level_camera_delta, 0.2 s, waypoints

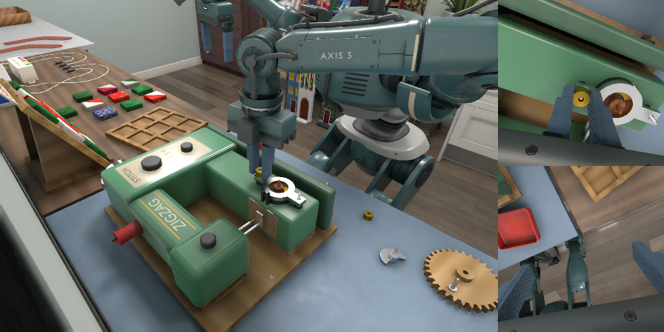R -88 235 855, 0 100 0, -53 0 85, 110. L 17 339 463, 0 100 0, 79 0 -61, 18. Base. Camera 471, -1 58 81, 100 1 0

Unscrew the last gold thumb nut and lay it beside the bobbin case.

R500500500 L501497500500441500483 B499500500
